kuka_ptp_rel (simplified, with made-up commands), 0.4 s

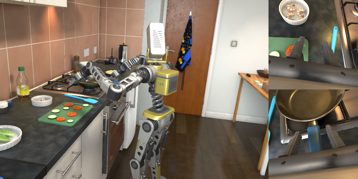R joints 96 5 -89 113 -132 84 86, 420 115 116, 68 31 -67, 41 -91 0, 60. L joints 125 106 -104 121 -112 71 32, 410 494 157, 71 19 -67, 26 -97 0, 42. Torso joints 481. Base. Camera -875 1533 618, 56 -78 -29, -80 -60 6

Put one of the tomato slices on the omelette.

R: PTP_REL {A1 1.90, A2 9.13, A3 2.69, A4 5.83, A5 -1.14, A6 -1.93, A7 -3.27}
